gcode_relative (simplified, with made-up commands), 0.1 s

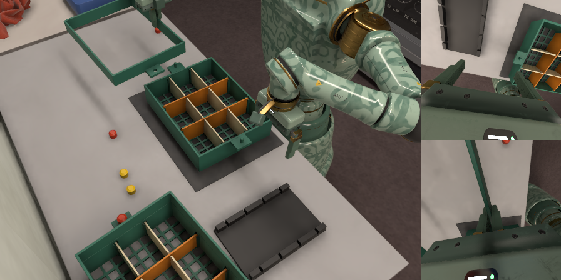R 462 -303 149, -1 -1 -100, -99 -16 1, 6. L 420 340 208, 0 0 -100, 8 -100 0, 110. Base. Camera 833 782 935, -29 -55 -79, -88 47 0

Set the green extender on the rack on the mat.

T1 G91 G1 X-8.5 Y20.3 Z2.1 A-0.1 B-0.1 C-0.4 S0.3
